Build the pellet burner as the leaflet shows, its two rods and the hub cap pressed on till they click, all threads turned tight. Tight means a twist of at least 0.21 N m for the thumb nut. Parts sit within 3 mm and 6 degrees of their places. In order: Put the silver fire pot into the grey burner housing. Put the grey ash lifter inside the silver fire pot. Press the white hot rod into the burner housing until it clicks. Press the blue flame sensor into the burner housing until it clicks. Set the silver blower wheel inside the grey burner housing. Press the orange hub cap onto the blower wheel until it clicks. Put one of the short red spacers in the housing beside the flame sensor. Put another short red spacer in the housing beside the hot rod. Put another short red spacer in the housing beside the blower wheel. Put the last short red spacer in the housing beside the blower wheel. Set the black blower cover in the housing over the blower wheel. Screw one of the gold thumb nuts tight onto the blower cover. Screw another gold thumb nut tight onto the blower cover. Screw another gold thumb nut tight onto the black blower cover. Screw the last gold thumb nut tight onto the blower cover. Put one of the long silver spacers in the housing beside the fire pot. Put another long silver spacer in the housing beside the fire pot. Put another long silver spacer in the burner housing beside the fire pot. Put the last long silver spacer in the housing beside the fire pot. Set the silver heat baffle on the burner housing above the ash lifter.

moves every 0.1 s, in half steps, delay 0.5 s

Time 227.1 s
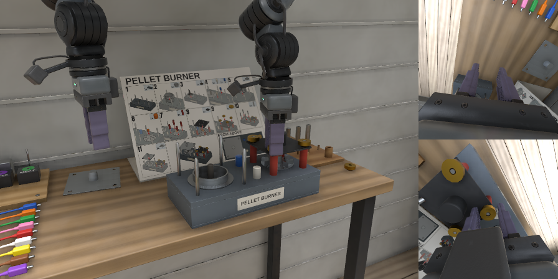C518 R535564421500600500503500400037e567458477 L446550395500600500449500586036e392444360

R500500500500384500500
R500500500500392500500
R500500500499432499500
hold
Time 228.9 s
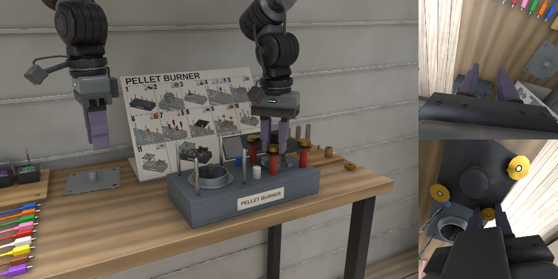C518 R535565421501600500585500448027e569460477 L446550396500600500449500586036e392444360

R496500498501616501500
R496500498501614501500
R496500498500614500500e506506497
R496500498500614500500e500498503
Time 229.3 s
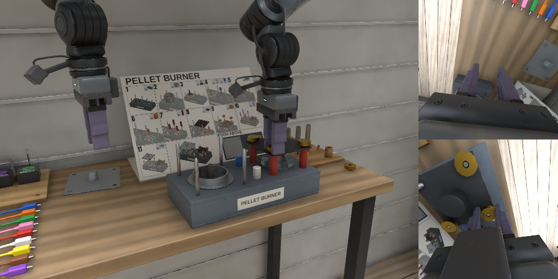C518 R535565421500600500517500401027e576466476 L446550396500600500449500586036e392444360

R496500498500614500500
R496500498501614501500e499500501
R496500498501616501500
R496500498500616500500e496496501
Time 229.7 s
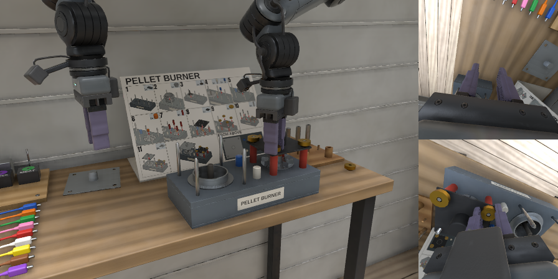C518 R535565421501600500437500422027e580472474 L447550396500600500449500586036e392444360

R496500498500614500500e499498501
R496500498500614500500e503504500
R496500498500614500500e499500501
R496500498500614500500e503504500
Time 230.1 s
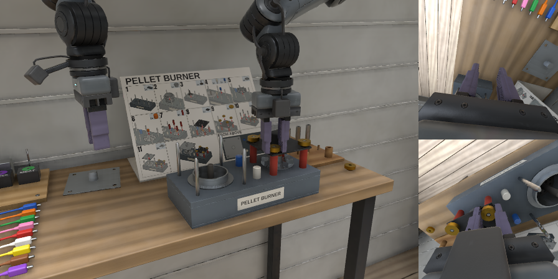C518 R535565421500600500400500496027e580472474 L447550396500600500449500586036e392444360

R496500498500616500500e498496504
R496500498500614500500
R496500498500614500500e511514495
R496498498501608501500e507508496
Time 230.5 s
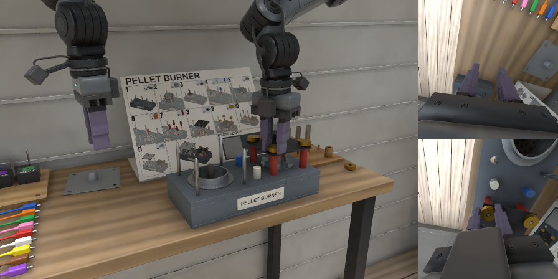C518 R535565421500600500431500573027e581472474 L447550395500600500449500586036e392444360

R496498498501568501500
hold
R499498499499508501500
hold
